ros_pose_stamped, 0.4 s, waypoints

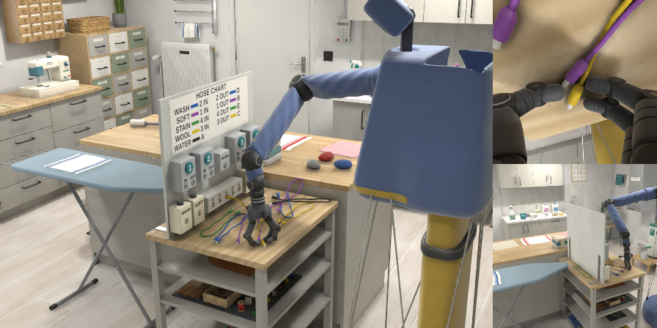R 616 -18 4, -13 5 -99, -48 -88 2, 26, tips 0 -25 159, 15 24 160, -15 23 160. Base. Camera -515 1993 1134, 49 -81 -32, -86 -51 -2
pose: {position: {x: 0.6165, y: -0.0183, z: 0.0045}, orientation: {x: -0.966, y: 0.247, z: 0.071, w: 0.008}}
gripper: {position: 0.0258}
thumb: {thumb_x: 0.0000, thumb_y: -0.0248, thumb_z: 0.1587}
index: {index_x: 0.0152, index_y: 0.0239, index_z: 0.1597}
middle: {middle_x: -0.0152, middle_y: 0.0231, middle_z: 0.1599}
base: {forward: 0.0000, left: 0.0000, turn_left: 0.000}

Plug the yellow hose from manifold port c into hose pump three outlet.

pose: {position: {x: 0.6168, y: -0.0215, z: 0.0052}, orientation: {x: -0.962, y: 0.264, z: 0.071, w: 0.009}}
gripper: {position: 0.0265}
index: {index_x: 0.0152, index_y: 0.0251, index_z: 0.1609}
middle: {middle_x: -0.0152, middle_y: 0.0232, middle_z: 0.1598}
